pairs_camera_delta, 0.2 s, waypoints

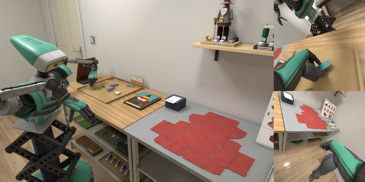R -269 144 959, 3 92 39, 100 0 -8, 96, tips 15 -12 123, 21 106 124, 4 106 125, -13 107 122, -28 104 102. L -434 -56 1889, 2 92 40, 13 -40 91, 9, tips 15 -29 124, 16 -62 125, 6 -44 68, -10 -40 60, -21 -40 55. Base. Camera 725, -3 -92 -39

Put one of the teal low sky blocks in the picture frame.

R: position x=+1 y=+0 z=+0 | L: position x=+55 y=+8 z=-38 rotation rx=-0.2 ry=-6.0 rz=-2.5 grip=-9 thumb thumb_x=+1 thumb_y=-11 thumb_z=-3 index index_x=+2 index_y=+10 index_z=-3 middle middle_x=+0 middle_y=+0 middle_z=-3 ring ring_x=+0 ring_y=-1 ring_z=-3 little little_x=+0 little_y=-1 little_z=-2 | base forward=+0 left=+0 turn_left=+0.0
